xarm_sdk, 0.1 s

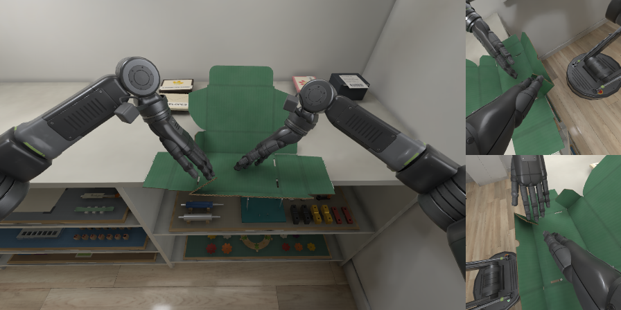R 474 -92 868, -66 2 -75, 49 78 -40, 30, tips 55 104 75, 27 144 97, 5 153 102, -16 145 97, -39 121 88. L 482 157 893, -19 38 -90, 1 92 39, 29, tips 56 -104 74, 27 -143 96, 4 -153 102, -18 -145 97, -40 -123 85. Base. Head 0 36. Camera 155 0 1274, 71 0 -71, 0 -100 0
right.set_servo_cartesian([473.5, -92.5, 868.0, -152.0, -31.3, 132.5])
right.set_gripper_position(264)
right.move_thumb(55.1, 103.6, 74.9)
right.move_index(27.1, 143.5, 96.7)
right.move_middle(4.9, 153.3, 101.6)
right.move_ring(-16.2, 144.8, 97.5)
right.move_little(-39.2, 120.8, 88.0)
left.set_servo_cartesian([482.3, 157.0, 892.5, 156.9, -10.3, -176.5])
left.set_gripper_position(258)
left.move_thumb(55.5, -104.1, 74.1)
left.move_index(26.8, -143.4, 96.4)
left.move_middle(3.9, -153.0, 101.8)
left.move_ring(-17.8, -144.9, 97.4)
left.move_little(-40.2, -123.4, 84.9)
base.move(0.0, 0.0, 0.0)
head.move(-0.1, 36.1)

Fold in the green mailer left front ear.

right.set_servo_cartesian([469.3, -96.0, 853.3, -144.3, -31.5, 127.9])
right.set_gripper_position(262)
right.move_thumb(55.6, 104.4, 74.1)
right.move_index(27.0, 142.8, 96.6)
right.move_middle(5.0, 152.9, 101.8)
right.move_ring(-39.5, 128.2, 108.2)
right.move_little(-39.7, 122.9, 85.1)
left.set_servo_cartesian([479.1, 175.4, 909.5, 158.6, -9.6, -168.3])
left.move_index(26.8, -143.4, 97.4)
left.move_middle(4.2, -153.7, 101.3)
left.move_ring(-17.7, -144.9, 96.7)
left.move_little(-40.5, -124.7, 83.9)
head.move(0.0, 36.0)
